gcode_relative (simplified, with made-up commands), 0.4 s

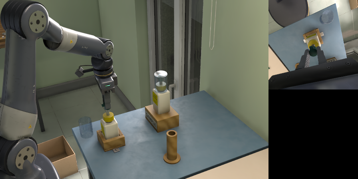R 424 205 186, -1 0 -100, 14 99 0, 24. Base. Camera 65 -857 902, 35 79 -51, 90 -44 -6

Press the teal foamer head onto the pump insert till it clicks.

G91 G1 X0.0 Y-0.4 Z-18.7 A0.0 B0.0 C0.0 S12.5
